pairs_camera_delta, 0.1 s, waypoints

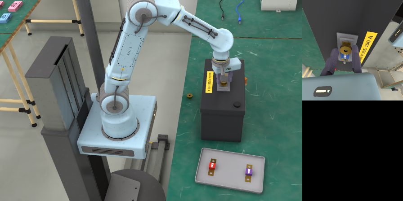R 277 -80 1528, 9 73 67, -97 21 -10, 36. Base. Camera 1222, -9 -74 -67

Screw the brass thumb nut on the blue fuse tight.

position x=+5 y=+4 z=-6 rotation rx=-3.0 ry=-23.8 rz=-22.2 | base forward=+0 left=-1 turn_left=+0.0
